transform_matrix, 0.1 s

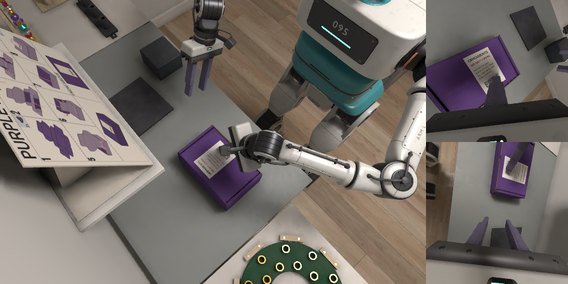R 474 -219 960, 38 15 -91, 92 3 39, 50. L 521 -23 891, 7 -50 -86, -34 -82 45, 0. Base. Camera 786 244 1767, -26 -32 -91, -76 64 0
right matrix: -0.084 0.920 0.382 0.474 0.988 0.027 0.152 -0.219 0.130 0.390 -0.912 0.960; gripper: 0.050
left matrix: 0.936 -0.345 0.071 0.521 -0.266 -0.824 -0.501 -0.023 0.231 0.450 -0.863 0.891; gripper: 0.000
base: 0.000 0.000 0.000

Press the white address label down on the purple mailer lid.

right matrix: -0.084 0.920 0.382 0.474 0.988 0.027 0.152 -0.219 0.129 0.390 -0.912 0.960
left matrix: 0.936 -0.341 0.083 0.519 -0.260 -0.831 -0.492 -0.015 0.237 0.440 -0.866 0.918; gripper: 0.015
